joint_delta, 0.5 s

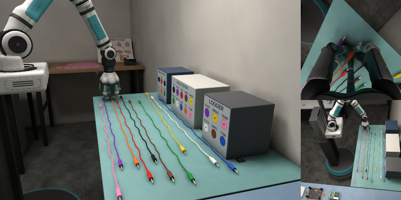R joints -20 32 121 13 25 30, 474 177 17, 1 10 -99, 92 -38 -3, 30, tips 0 -23 147, 22 -7 146, 14 19 146, -14 19 147, -22 -7 146. Torso joints 666. Base. Camera 235 -1131 393, 33 90 -29, 94 -35 -1

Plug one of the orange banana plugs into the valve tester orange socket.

R494503497499499507488t500507500i494502501m496495500r503497500l504502500
